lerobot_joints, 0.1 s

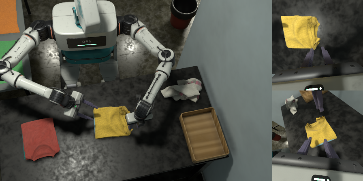R joints 102 38 -99 100 -63 52 -2, 482 -2 119, 7 62 -78, 85 -45 -29, 55. L joints 104 33 -102 68 107 -87 -136, 573 210 95, 0 -11 -99, -17 98 -11, 36. Torso joints 199. Base. Camera 1182 7 1882, -41 12 -90, 13 99 7
{"right_j1.pos": 102.0, "right_j2.pos": 37.6, "right_j3.pos": -98.8, "right_j4.pos": 99.7, "right_j5.pos": -63.0, "right_j6.pos": 52.2, "right_j7.pos": -2.2, "right_grip.pos": 43, "left_j1.pos": 103.8, "left_j2.pos": 32.6, "left_j3.pos": -101.6, "left_j4.pos": 68.3, "left_j5.pos": 107.3, "left_j6.pos": -87.1, "left_j7.pos": -135.6, "left_grip.pos": 28, "t1.pos": 198.6, "forward.pos": 0.0, "left.pos": 0.0, "turn_left.pos": 0.0}

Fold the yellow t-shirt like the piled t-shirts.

{"right_j1.pos": 100.4, "right_j2.pos": 39.2, "right_j3.pos": -99.0, "right_j4.pos": 98.4, "right_j5.pos": -60.9, "right_j6.pos": 51.6, "right_j7.pos": 0.9, "right_grip.pos": 43, "left_j1.pos": 103.8, "left_j2.pos": 32.6, "left_j3.pos": -101.6, "left_j4.pos": 68.3, "left_j5.pos": 107.3, "left_j6.pos": -87.1, "left_j7.pos": -135.6, "left_grip.pos": 28, "t1.pos": 198.6, "forward.pos": -0.1, "left.pos": 0.0, "turn_left.pos": 0.0}
